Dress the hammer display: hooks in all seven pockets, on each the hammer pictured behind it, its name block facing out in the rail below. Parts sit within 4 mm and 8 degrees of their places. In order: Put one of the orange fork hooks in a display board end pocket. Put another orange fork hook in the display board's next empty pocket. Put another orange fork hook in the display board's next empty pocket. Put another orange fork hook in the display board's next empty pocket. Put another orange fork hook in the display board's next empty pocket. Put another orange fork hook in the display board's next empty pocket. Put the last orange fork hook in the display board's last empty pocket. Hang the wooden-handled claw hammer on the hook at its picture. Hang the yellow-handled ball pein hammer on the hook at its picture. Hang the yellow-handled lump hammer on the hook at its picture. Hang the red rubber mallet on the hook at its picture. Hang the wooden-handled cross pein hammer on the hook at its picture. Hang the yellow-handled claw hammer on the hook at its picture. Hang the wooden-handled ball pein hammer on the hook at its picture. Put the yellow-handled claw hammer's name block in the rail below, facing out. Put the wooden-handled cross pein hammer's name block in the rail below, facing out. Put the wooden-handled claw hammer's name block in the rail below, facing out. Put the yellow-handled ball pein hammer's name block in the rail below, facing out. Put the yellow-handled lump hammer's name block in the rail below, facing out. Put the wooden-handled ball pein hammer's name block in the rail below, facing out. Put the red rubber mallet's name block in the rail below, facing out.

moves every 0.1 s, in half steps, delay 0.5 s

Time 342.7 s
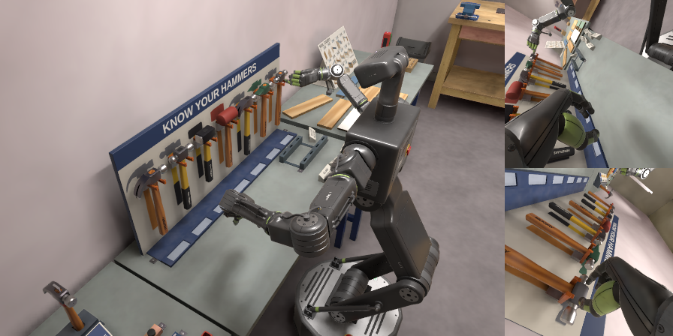C539 R539706678416510553447501415012t515527624i515565625m506543574r490540565l479539559e636738630 L485749487473594518445501416029t515475624i524431625m506431625r491460566l479461559e531682407

hold
R503498501
hold
hold
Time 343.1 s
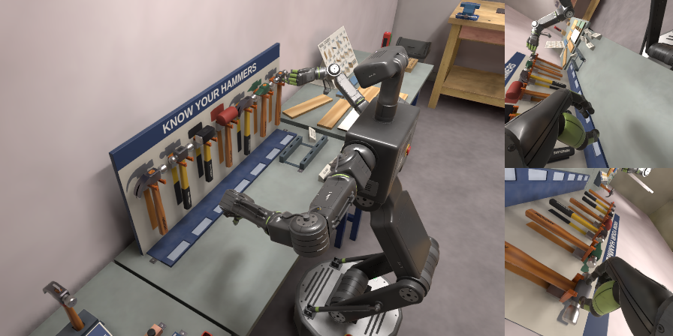C539 R537706679416510553447501415014t515526625i515567626m506543575r490540566l479539560e634737631 L485749487473594518445501416029t515475624i524431625m506431625r491460566l479461559e531682407

hold
R505498497t500498500i500502500
R511498494
R520498487
R528498481
R530496480
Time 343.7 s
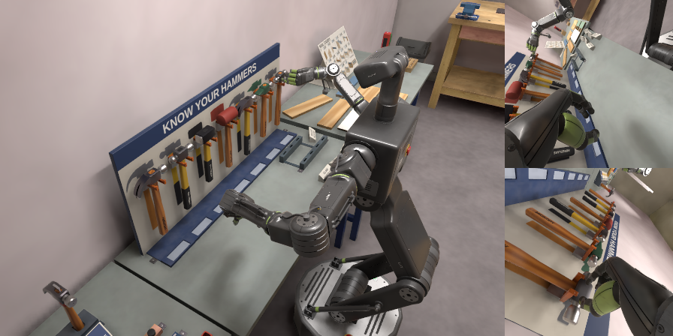C539 R536707680416510553447501415014t515526625i515567626m506543575r490540566l479539560e634737631 L485749487473594518445501416029t515475624i524431625m506431625r491460566l479461559e531682407

R527496483
R520498490
R512498494
R507498496
